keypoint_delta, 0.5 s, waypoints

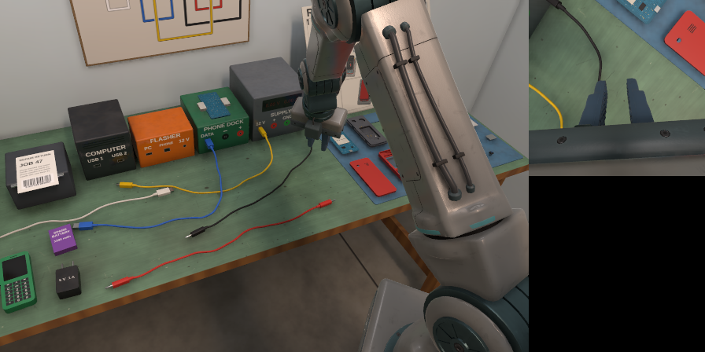R 157 631 793, 13 95 28, 92 -1 -40, 22. Base. Camera 718, 4 68 73, 100 -5 0

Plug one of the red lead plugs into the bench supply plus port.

R494526402553499489520499451 B500500500
